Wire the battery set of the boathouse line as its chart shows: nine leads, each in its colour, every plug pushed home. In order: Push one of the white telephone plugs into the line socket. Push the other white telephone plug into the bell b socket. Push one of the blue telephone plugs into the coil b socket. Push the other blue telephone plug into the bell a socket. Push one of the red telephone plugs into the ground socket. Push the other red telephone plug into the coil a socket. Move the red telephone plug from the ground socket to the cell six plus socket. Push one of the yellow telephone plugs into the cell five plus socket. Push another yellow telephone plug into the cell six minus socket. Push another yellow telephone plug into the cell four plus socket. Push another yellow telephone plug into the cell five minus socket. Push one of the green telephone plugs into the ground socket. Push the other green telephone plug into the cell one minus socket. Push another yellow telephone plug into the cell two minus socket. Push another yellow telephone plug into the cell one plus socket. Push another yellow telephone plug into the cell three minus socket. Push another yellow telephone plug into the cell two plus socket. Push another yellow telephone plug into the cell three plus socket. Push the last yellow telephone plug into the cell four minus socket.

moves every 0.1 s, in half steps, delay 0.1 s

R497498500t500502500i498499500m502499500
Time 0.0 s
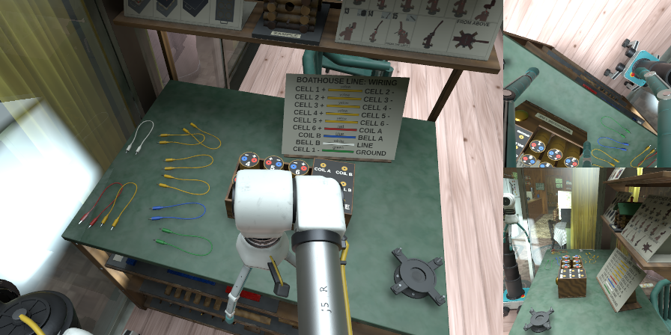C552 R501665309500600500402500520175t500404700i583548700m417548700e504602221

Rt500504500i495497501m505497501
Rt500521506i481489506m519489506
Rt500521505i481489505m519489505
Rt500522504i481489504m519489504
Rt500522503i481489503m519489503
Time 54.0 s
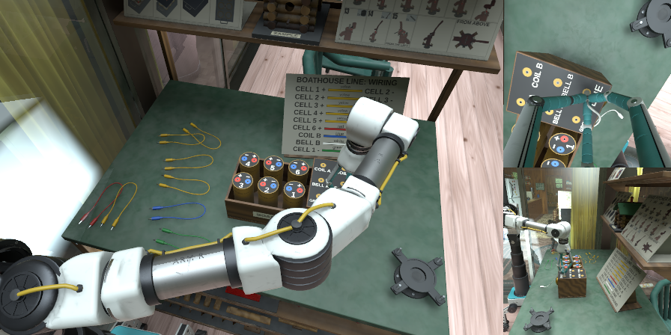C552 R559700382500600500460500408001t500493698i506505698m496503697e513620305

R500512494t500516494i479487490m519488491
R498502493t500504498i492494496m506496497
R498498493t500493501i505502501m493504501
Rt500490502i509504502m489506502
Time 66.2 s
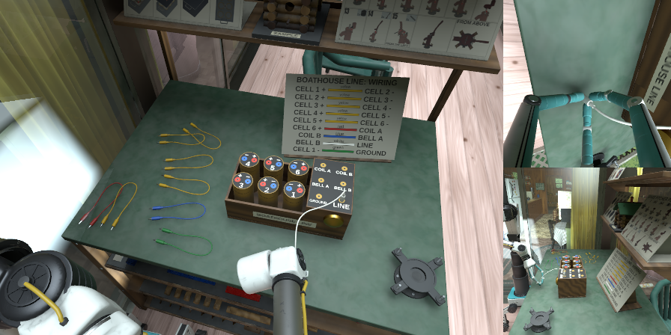C552 R523739343535586536561450561010t500488698i509505699m490506700e498634238

R481504482t500503500i489498497m510494496
R482502484t500504499m511493495
R487494488t500503499i494498498m507496497
R491484492499500501500i495497498
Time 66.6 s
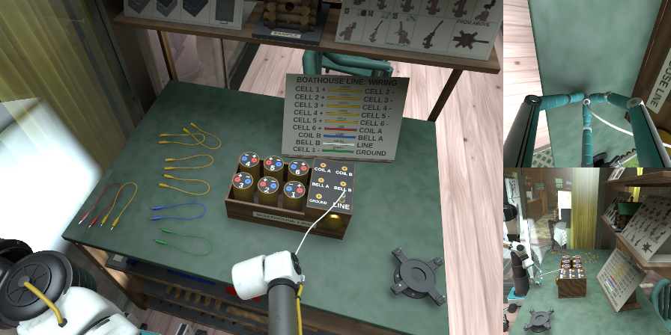C552 R521740340535587536561450561008t500487699i506506699m492505699e497634236

R499468499490500508500e503486500
R504454504484500515500m508496497
R508452510477500522500
R505458513476500524500
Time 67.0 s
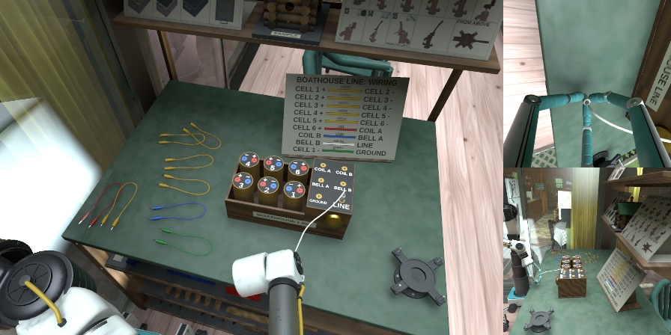C552 R520736339532589532563454563008t500487699i507506699m492504699e497632236

R502472510482500519500
hold
R499494501
hold
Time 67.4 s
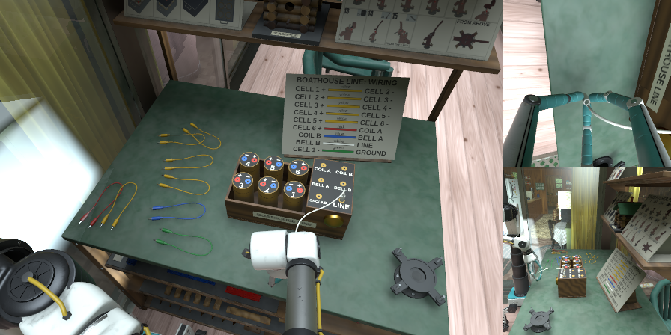C552 R521731340521595522567469567008t500487699i507506699m492504699e500629241

hold
hold
Ri495496498
hold
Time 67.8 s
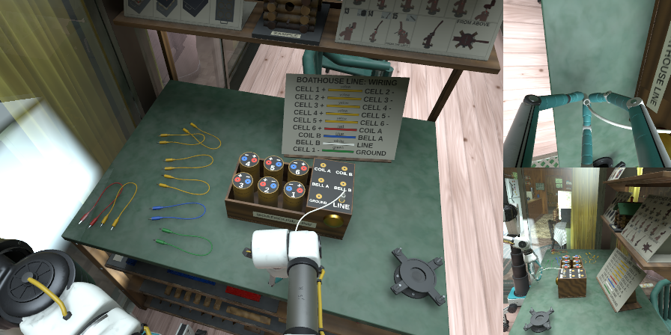C552 R521731340521595522567469567008t500487699i507505699m492504699e500629241

R499500501
hold
hold
hold
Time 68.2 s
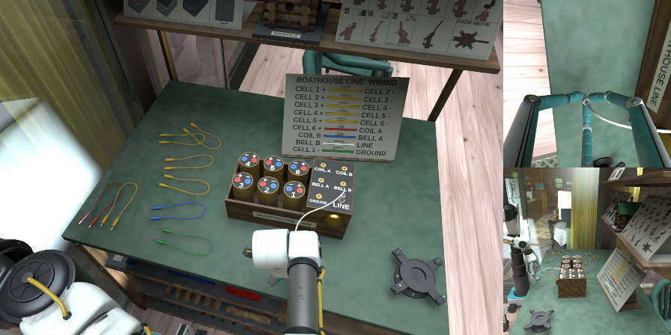C552 R521731340521595522567469567008t500487699i507505699m492504699e501629241

R497498500
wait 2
R500470506496506504500
R505440513493512510500e506504511
R512402522488520516500i495497498m507497498
R515378528485524522500
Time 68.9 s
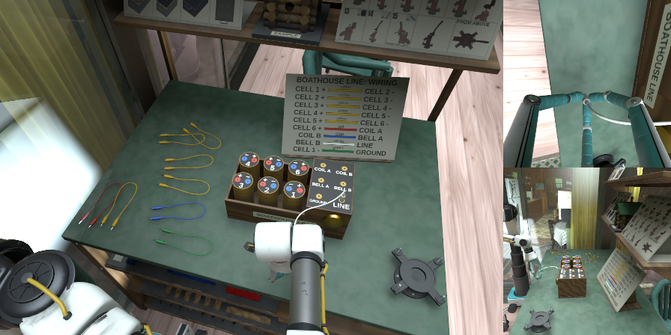C552 R522726341519596519571473565008t500487699i507505699m492504699e501629242

R517362532483528525500e531496555
R520356537483532525500t500505499i494496498m507496498e536498573
R528362553485534519500i493496497m508495497e541496592
R540376569488536513500t500506498i492495496m509495496e543492607
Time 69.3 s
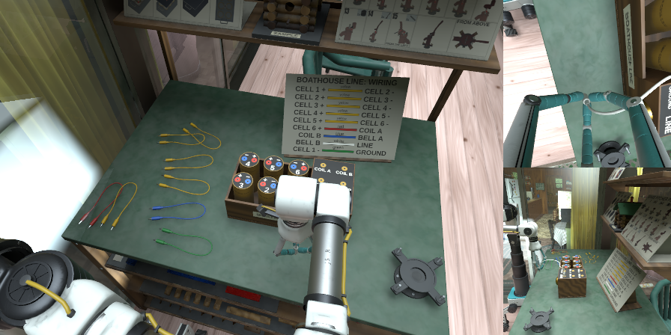C552 R524704346508599508583489554008t500487699i507504699m492504700e505629250

R552402591495536506500i492495497
R563426606500536500500
R569450614507534493500
R571464619511532488500
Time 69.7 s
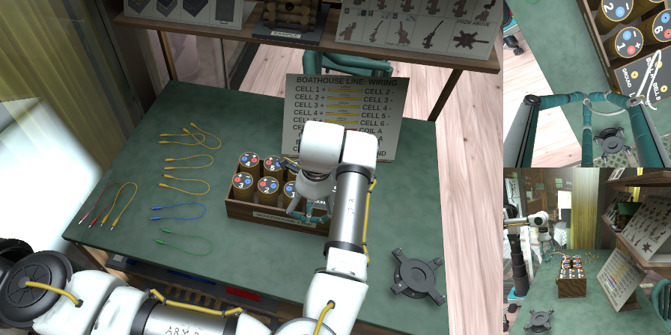C552 R534688361504600504593494536007t500487699i507504699m493504699e512627268

R573474618512532487500
R576478618514530488500
R590492609512526490500
R602506593509520490500
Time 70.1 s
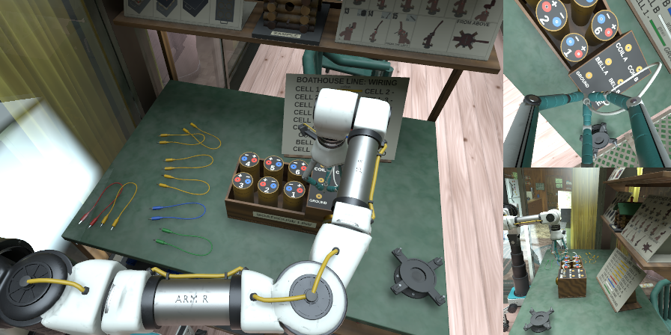C552 R547684381511599509598488518007t500487699i507504699m493504699e515625287

R610530573
R602548555
R561564534
R519564518504500496500
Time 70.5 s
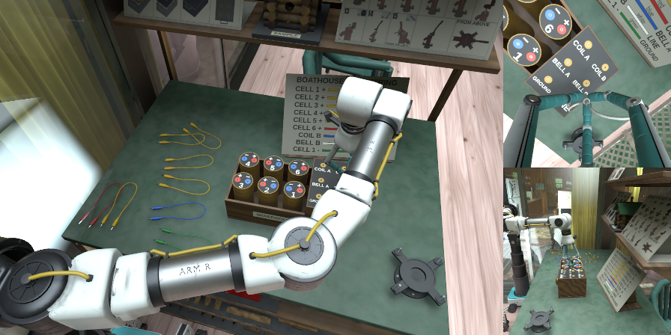C552 R564689394514599510598485511007t500487699i507504699m493504699e514625304

R493548505
hold
hold
hold
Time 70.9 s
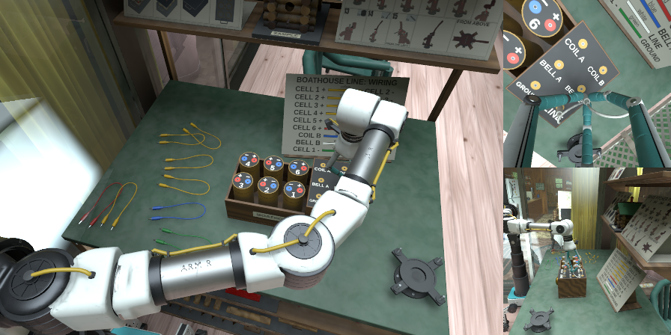C552 R565697396515598512598483511007t500487699i507504699m493504699e513627307

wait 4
R496496496
hold
hold
hold
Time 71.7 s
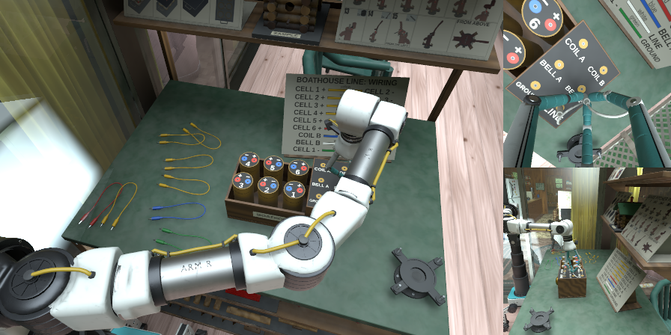C552 R565697396516598512598483511007t500487699i507504699m493504699e514627306

hold
R493504502501500501500t500508498i490494496m510494496
R490512505503500503500i489494496m511493496
R490516505
R493514502
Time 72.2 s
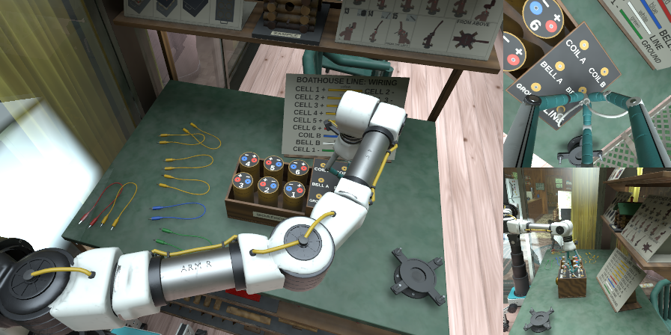C552 R564698396515598513598484511007t500487699i507504699m493504699e514627306

R496510499t500509497i489494495
R497508497
R497510497
R496510499e500498508
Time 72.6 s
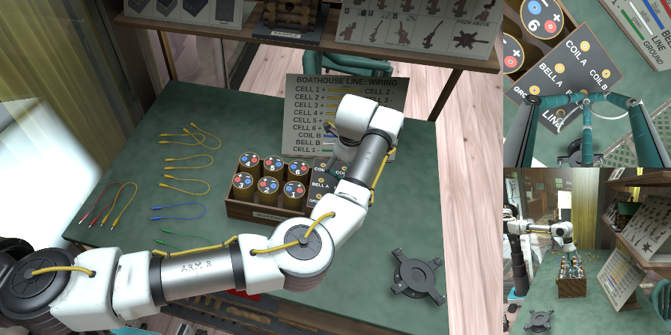C552 R564700397514598513598484511007t500487699i507504699m493504699e514628306

hold
R497504497
hold
hold
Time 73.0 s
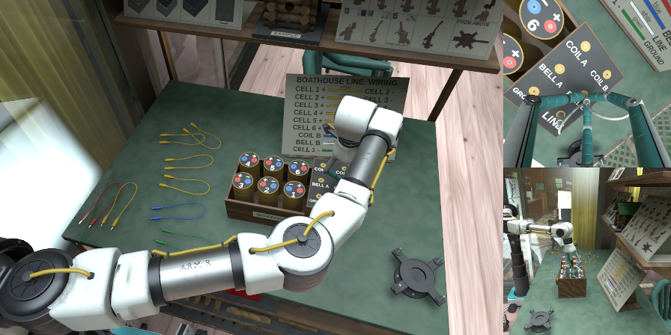C552 R564701397514598513598484511007t500487699i507504699m493505699e514628306

hold
R497498497
R497494497t500507498i490494496m510494496
R497486497i491494496
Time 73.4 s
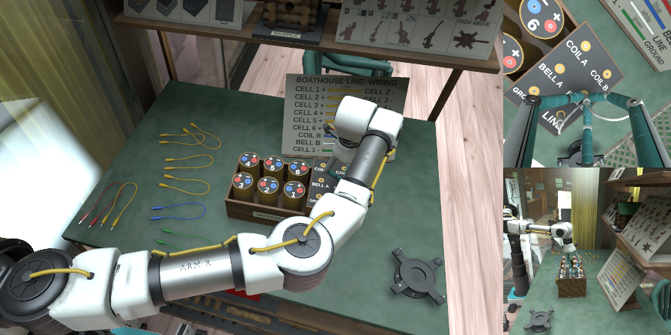C552 R564701397514598513598484511007t500487699i507504699m493505699e514628306

R497480497
R496474499t500507498i491495497m509494496
R496476499
R496482499
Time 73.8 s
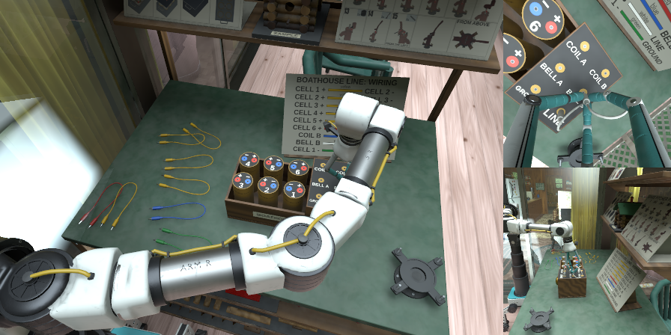C552 R564698396514598513598484511007t500487699i507504699m493505699e514627306

hold
Ri492495496
hold
Rt500506498
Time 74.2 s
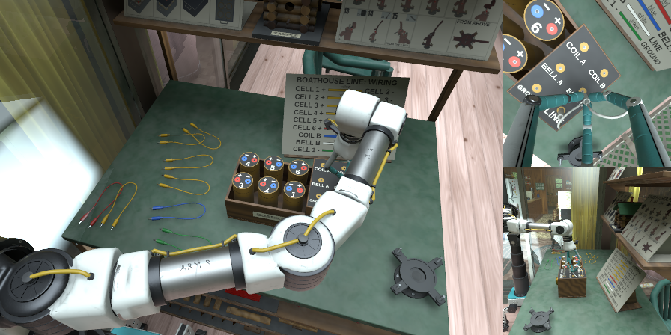C552 R564697397514598513598484511007t500487699i507504699m493505699e514626306

hold
R499502499499500501500t500508498i490494496m511493496
R501510499497500506500i489494495m511493495
R503516497499500507500t500509497
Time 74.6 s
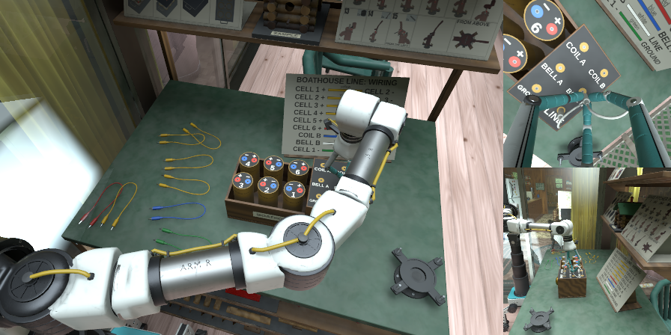C552 R564697397514598513598485511007t500487699i507504699m493504699e514626306

R500518497i489494496
R497514497500500503500
R497510497
R497508497
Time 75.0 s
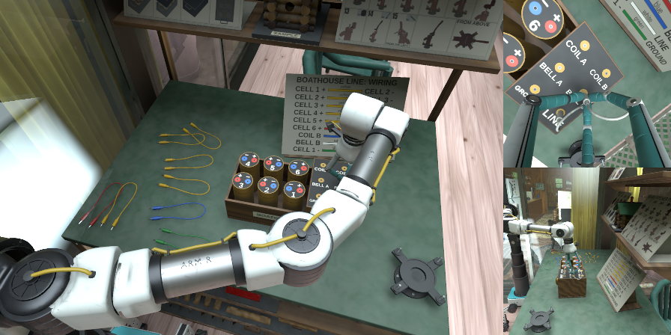C552 R564701396511599512599488511007t500487699i507504699m493505699e513627308

R497510497
R497510497
hold
hold
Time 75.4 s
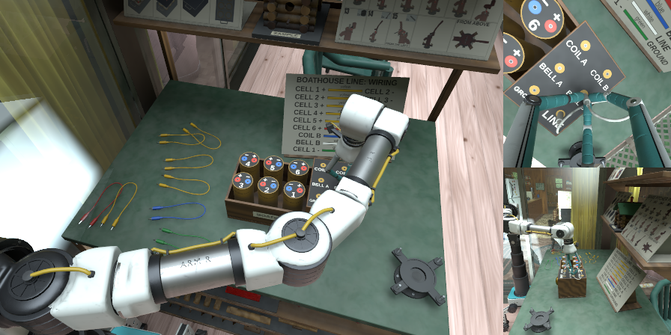C552 R564701396511599512599488511007t500488698i507505699m493505699e513628308

R497506497
hold
hold
hold
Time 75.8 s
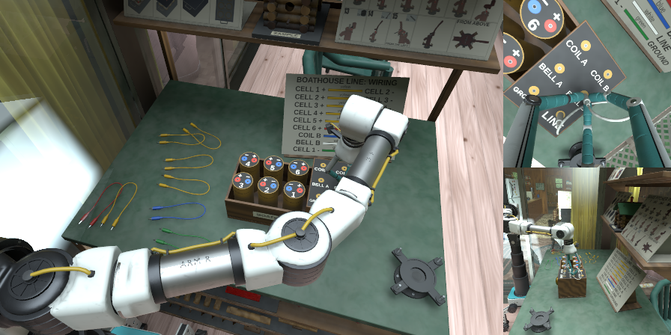C552 R564702397511599512599488511007t500488699i507505699m493505699e513628309

R500508497t500510497i487492494m513491494
R500512497t500515495i481488491m519488491
R498514496i480488491m520487491
R498514496i480488491
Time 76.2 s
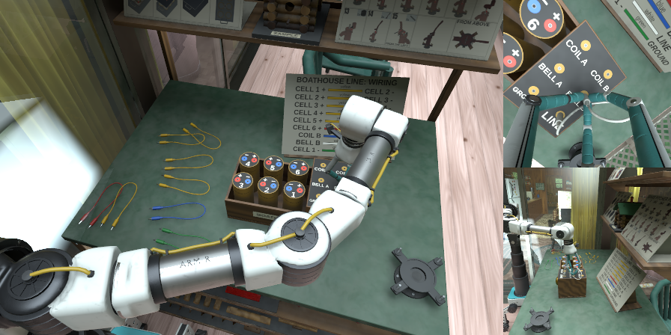C552 R564702397510599513599488511006t500488698i507505699m494505699e513628309

Rm520487491
R500512497
hold
hold
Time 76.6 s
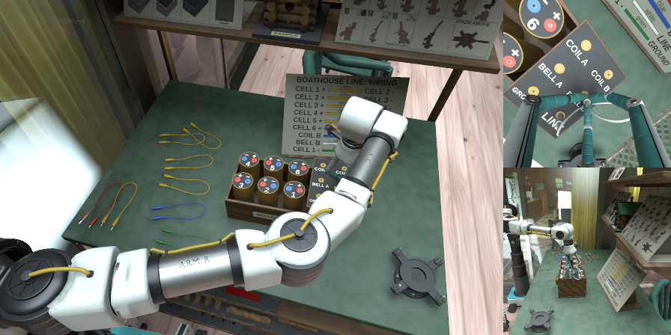C552 R564703397510599513599488511006t500488698i506505699m494505699e513628309

Rt500518493i477486488m523485488
Rt500521492i473483486m526483486
Rt500522492m527483486
Ri473483486
R501516496
R501520496
R501524496
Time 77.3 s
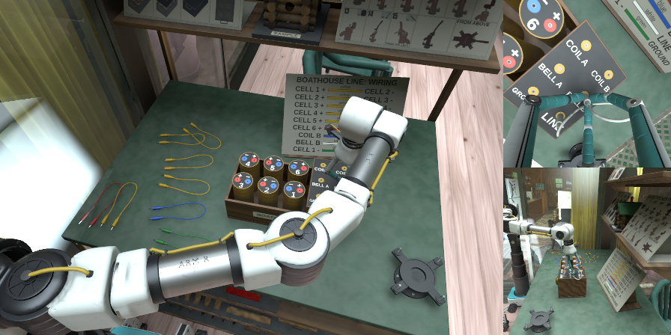C552 R564703397510599513599488511005t500489698i506505698m495505698e513629309

R501528496
R501528496
R503526494
hold
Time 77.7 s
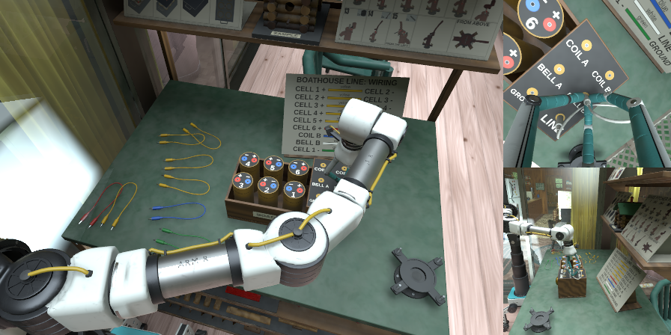C552 R564704397510599513599488511005t500489698i506505698m495506698e513629309

R504526496
hold
hold
R504510496t500517493i477485488m522484488
